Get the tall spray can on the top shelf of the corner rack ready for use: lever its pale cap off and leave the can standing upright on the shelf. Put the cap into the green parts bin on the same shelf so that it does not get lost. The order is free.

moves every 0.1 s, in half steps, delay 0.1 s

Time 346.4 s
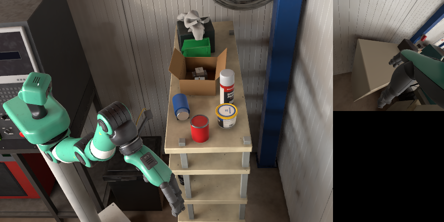C543 R473701389500600500567500425119t521486652i530630654m506630655

hold
R509498509498492498500t500506501i500494501m500494500
R524496525495482497500t500511501i500489501m500488500
R537494537493472493500t500507502i500495501m500496500
R542492541491468491500t500520503i500488502m500493500
R542494543491466491500t500503500i500498500m500497500
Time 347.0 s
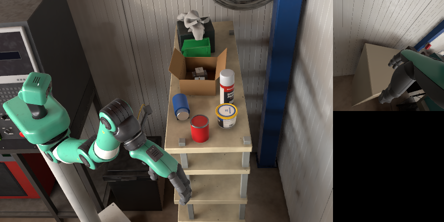C543 R479700394504600496578494437106t521495654i530621655m506622655

R541496545491466491500t500509501i500494501m500495500
R541496545488466489500t501520500i500487501m500491500
R541496545488466489500t500494499i500504499m500499500
R539496547488468489500t500502499i500499499m500497500
R535498548488468489500t500484498i500509498m500505500
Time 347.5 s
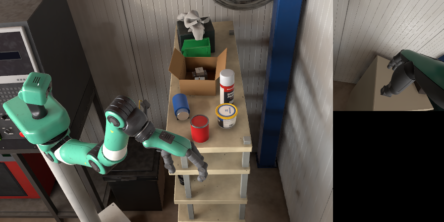C543 R491698406516598488592481466084t522509655i530613656m506615655

R535500548486468490500t500491498
R535502548486468490500
R533502550488468487500
R531502550488468487500
R531504548486468488500
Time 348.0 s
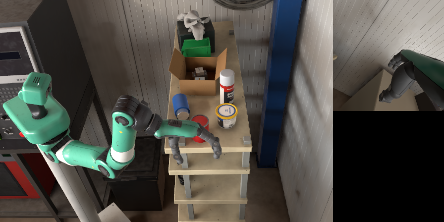C543 R501698420531593482595468499099t521498653i530618655m506618655

R529504550486468488500
R529504550488470487500
R527504553488470487500
R527506553488468487500
R527506551488468487500
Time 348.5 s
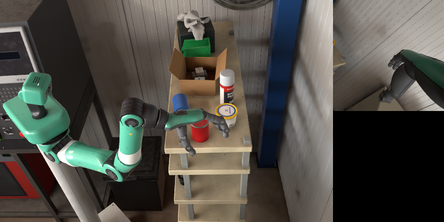C543 R510699435548586481586459531099t521498653i530618655m506618655

R525506553488468487500
R524506555490468485500
R523506551490468485500
R523508551490468485500
R524508555490468485500
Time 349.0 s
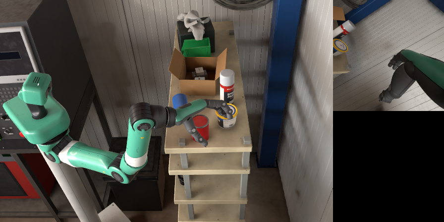C543 R518701451565575490563454562099t521498653i530618655m506618655

R522508556490468485500
R520510554490468485500
R519510552490468485500
R520510554492468483500
R518512554492468483500
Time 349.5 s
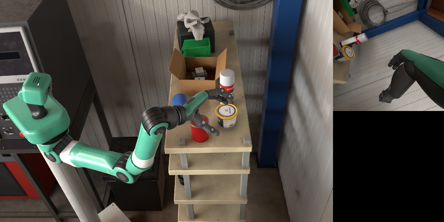C543 R523702466575566503537454581100t521498653i530618655m506618655

R517516552490470483500
R516516554490470483500
R516518556488470484500
R515522552488470484500
R512524555487470482500
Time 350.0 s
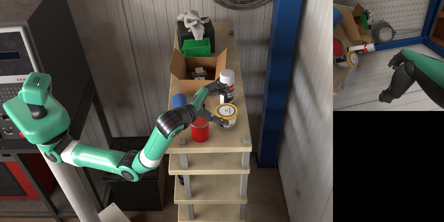C543 R528706482582554519505460592100t521498653i530618655m506618655

R510524555487472482500
R508526555486472484500
R508528555486470484500
R505530554485472482500
R503530554485472482500
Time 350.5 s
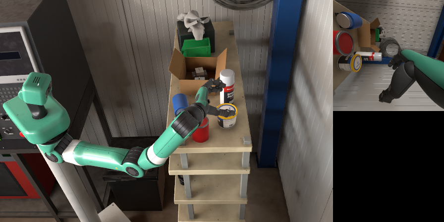C543 R530714499583541538470476592100t521498653i530618655m506618655

R501530554485472482500
R499530553485472482500
R499532553485472482500
R497532555487472482500
R495532555489472481500
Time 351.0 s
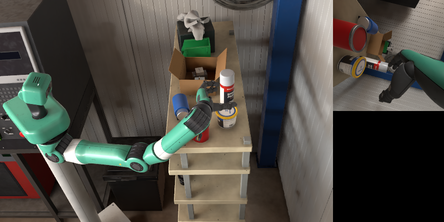C543 R530722513578533553446494584100t521498653i530618655m506618655

R495532553489472481500
R495534555489472481500
R494536557489472481500
R497536555492474483500
R503536550494480487500
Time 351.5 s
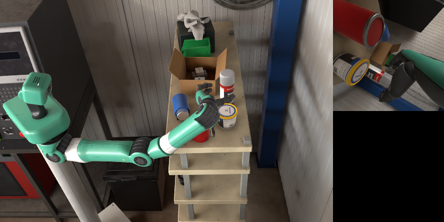C543 R528731530567525570426514566100t521498653i530618655m506618655

R505526536495488493500
hold
R500500500
R500500498
Rt500501500
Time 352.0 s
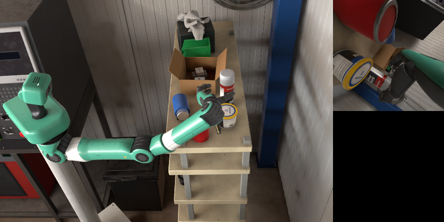C543 R529735536563524574422519560100t521498653i530618655m506618655

R508502515t500502500
R519510538t500510501i500495501m500497500
R530514554t500503500i500498500
R535514552500500500500t500504500i500497500m500495500
R532510542t500503500i500498500m500495500
